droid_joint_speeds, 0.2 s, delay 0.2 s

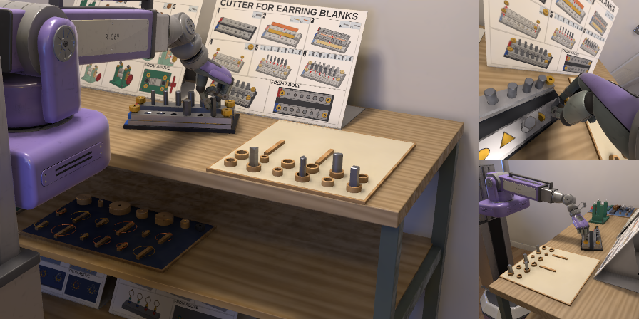R joints -3 80 51 -21 -48 53, 690 4 67, 9 15 -98, 80 -59 -2, 0, tips 16 42 122, 16 64 122, 7 33 73, -8 29 66, -17 30 59. Torso joints 702. Base. Camera -864 -854 626, 83 42 -37, 45 -89 1

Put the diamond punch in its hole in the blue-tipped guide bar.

[-0.01, -0.01, -0.001, -0.01, 0.01, 0.01, 0.99, 0.000, 0.000, 0.000, 0.000, 0.000, 0.000, 0.000, 0.000, 0.000, 0.000, 0.000, 0.000, 0.000, 0.000, 0.000, 0.000, 0.000, 0.000, 0.00]
